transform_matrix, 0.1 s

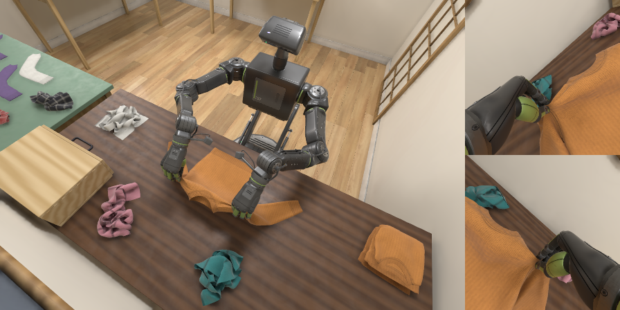R 701 -126 142, 17 2 -99, 98 12 17, 0, tips 15 37 125, 21 51 126, 4 49 125, -13 47 121, -27 49 110. L 703 142 144, 18 -3 -98, -97 13 -18, 0, tips 16 -38 124, 22 -51 126, 6 -50 126, -12 -47 122, -28 -49 110. Base. Camera 955 217 886, -51 -23 -83, -48 88 5
right matrix: -0.116 0.978 0.170 0.701 0.993 0.115 0.018 -0.126 -0.002 0.171 -0.985 0.142; gripper: 0.000; thumb: 0.015 0.037 0.125; index: 0.021 0.051 0.126; middle: 0.004 0.049 0.125; ring: -0.013 0.047 0.121; little: -0.027 0.049 0.110
left matrix: -0.132 -0.975 0.179 0.703 -0.991 0.129 -0.027 0.142 0.003 -0.181 -0.984 0.144; gripper: 0.000; thumb: 0.016 -0.038 0.124; index: 0.022 -0.051 0.126; middle: 0.006 -0.050 0.126; ring: -0.012 -0.047 0.122; little: -0.028 -0.049 0.110
base: 0.000 0.000 0.000

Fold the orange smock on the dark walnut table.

right matrix: -0.160 0.960 0.230 0.705 0.987 0.156 0.037 -0.126 -0.001 0.232 -0.973 0.171; thumb: 0.022 0.080 0.099; index: 0.018 0.026 0.113; middle: 0.005 0.039 0.119
left matrix: -0.165 -0.957 0.238 0.707 -0.986 0.159 -0.044 0.142 0.004 -0.242 -0.970 0.172; thumb: 0.021 -0.079 0.100; index: 0.018 -0.026 0.112; middle: 0.005 -0.038 0.119
